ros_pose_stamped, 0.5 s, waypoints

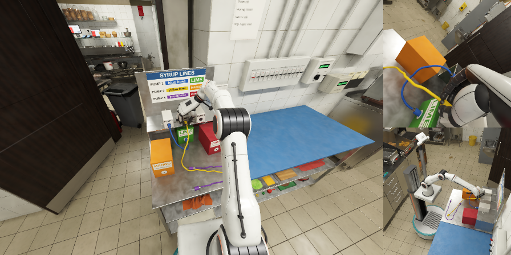R 747 84 236, 21 3 -98, -14 99 0, 13, tips 23 50 176, 33 83 178, 8 86 177, -15 61 80, -31 58 73. Base. Camera 28 145 795, 76 -10 -64, -14 -99 0
pose: {position: {x: 0.7469, y: 0.0844, z: 0.2359}, orientation: {x: -0.068, y: 0.992, z: 0.006, w: 0.106}}
gripper: {position: 0.0130}
thumb: {thumb_x: 0.0234, thumb_y: 0.0503, thumb_z: 0.1761}
index: {index_x: 0.0334, index_y: 0.0827, index_z: 0.1777}
middle: {middle_x: 0.0083, middle_y: 0.0865, middle_z: 0.1769}
ring: {ring_x: -0.0147, ring_y: 0.0606, ring_z: 0.0804}
little: {little_x: -0.0315, little_y: 0.0583, little_z: 0.0733}
base: {forward: 0.0000, left: 0.0000, turn_left: 0.000}

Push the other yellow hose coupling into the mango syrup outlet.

pose: {position: {x: 0.7376, y: 0.0823, z: 0.2487}, orientation: {x: -0.070, y: 0.992, z: 0.004, w: 0.103}}
gripper: {position: 0.0575}
thumb: {thumb_x: 0.0215, thumb_y: 0.0277, thumb_z: 0.1767}
index: {index_x: 0.0341, index_y: 0.1054, index_z: 0.1785}
middle: {middle_x: 0.0091, middle_y: 0.1056, middle_z: 0.1781}
ring: {ring_x: -0.0145, ring_y: 0.0580, ring_z: 0.0907}
little: {little_x: -0.0299, little_y: 0.0559, little_z: 0.0821}
base: {forward: -0.0005, left: -0.0001, turn_left: -0.001}
